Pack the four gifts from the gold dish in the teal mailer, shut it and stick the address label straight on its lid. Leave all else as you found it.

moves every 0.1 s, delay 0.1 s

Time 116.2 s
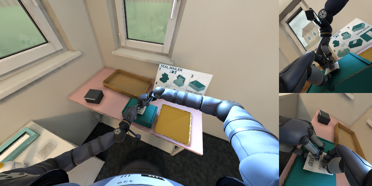C548 R504650349496599490422503562000t515544624i521555625m504549624r487551621l472553609e592585298 L496647337531571564473571435021t515473625i524438625m506438625r490459561l478460555e404623252 E502548

L497500494i500499500r500500502l500500502
L495499488t500500499r500500502l501500502
L493499483r500500502
L491497480t499499499r500500502l501500502
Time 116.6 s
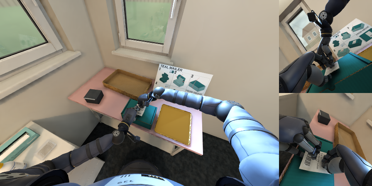C548 R504650349496599490422503562000t515544624i521555625m504549624r487551621l472553609e591585298 L494647333530571564473571435022t516474624i524437625m506437625r490459564l479461557e401623249 E502548

L491491478t499498500r500500502
L490483479l500500502
L485474484t499497500r500501501
L479468491e476483496
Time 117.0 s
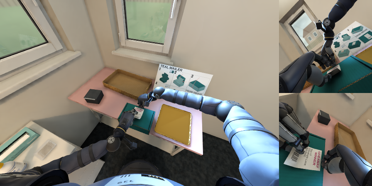C548 R504650349496599490422503562000t515544624i521554625m504550625r487551621l472553609e591585298 L489640325531570564473571435021t515472624i524437625m506437625r490459566l479461559e394618245 E502548

L469473505t499498500
L461481518
R501502501 L456485525
L454486526
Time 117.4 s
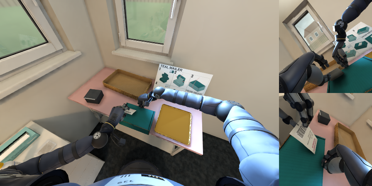C548 R504650349496599490422503562000t515544624i521554625m504550625r487551621l472553609e592585298 L473630330531571564473571435019t514471624i524437625m506437625r490460566l478461560e380606246 E502548

L454486526
Rt501509497i499495498m501498499 L458487524t501500500
Rt502515494i499492497m501496498 L474492515
Rt502516494i499491497
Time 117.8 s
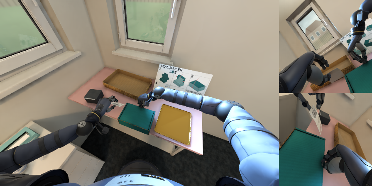C548 R504650349496599490422503562000t515545623i521554625m504550624r487551621l472553609e592585298 L457625340531571564473571435019t515470624i524437625m506437625r490460566l478461560e371592247 E502548

L500500501
hold
Rt502514494
hold
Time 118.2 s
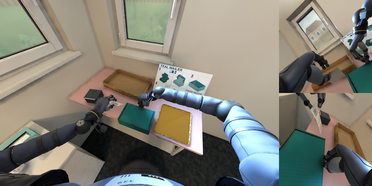C548 R504650349496599490422503562000t515546623i521554625m504549624r487551621l472553609e592585298 L456625340531571564473571435019t515470624i524437625m506437625r490460566l478461560e371592247 E502548

Rt501506498i500495499m500498500 Lt500501500
Rt500500499i500499499m500500501 L500501501t500501501
Ri500499500
hold
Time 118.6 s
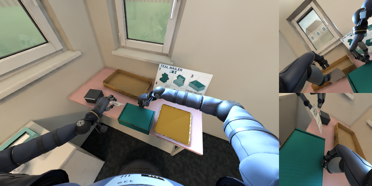C548 R504650349496599490422503562000t515544624i521554625m504550625r487551621l472553609e592585298 L456625340531571564473571435020t515471625i524437625m506437625r490460566l478461560e371592247 E502548

Ri500499500
hold
hold
Rm500500499 Lt500500499
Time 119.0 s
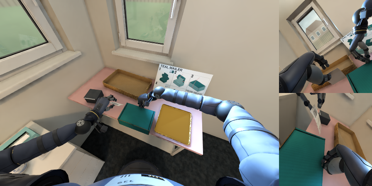C548 R504650349496599490422503562000t515543623i521553625m504549625r487551621l472553609e592585298 L456625340531571564473571435020t515471625i524437625m506437625r490460566l478461560e371592247 E502548

hold
R501498500
R501491499
R497487492500499500500
